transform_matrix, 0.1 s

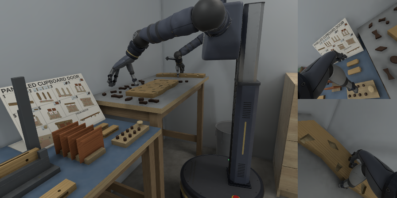R 366 -604 858, 0 -5 -100, -1 -100 5, 68, tips 13 -2 124, 20 42 64, 4 120 123, -14 116 118, -21 38 55. L 469 384 972, 0 0 -100, -100 0 0, 96, tips 15 12 123, 21 -106 124, 4 -106 125, -13 -107 122, -28 -104 102. Base. Camera 92 1173 1133, 30 -91 -27, -95 -30 -5
right matrix: 1.000 -0.012 -0.001 0.366 -0.012 -0.999 -0.051 -0.604 0.000 0.051 -0.999 0.858; gripper: 0.068; thumb: 0.013 -0.002 0.124; index: 0.020 0.042 0.064; middle: 0.004 0.120 0.123; ring: -0.014 0.116 0.118; little: -0.021 0.038 0.055
left matrix: 0.001 -1.000 -0.001 0.469 -1.000 -0.001 0.000 0.384 0.000 0.001 -1.000 0.972; gripper: 0.096; thumb: 0.015 0.012 0.123; index: 0.021 -0.106 0.124; middle: 0.004 -0.106 0.125; ring: -0.013 -0.107 0.122; little: -0.028 -0.104 0.102
base: 0.000 0.000 0.000

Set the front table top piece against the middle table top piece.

right matrix: 1.000 -0.010 -0.002 0.366 -0.010 -0.999 -0.051 -0.604 -0.002 0.051 -0.999 0.858; gripper: 0.052; thumb: 0.015 0.014 0.124; middle: 0.004 0.105 0.126; ring: -0.013 0.103 0.121
left matrix: 0.001 -1.000 -0.001 0.470 -1.000 -0.001 0.000 0.384 0.000 0.001 -1.000 0.972
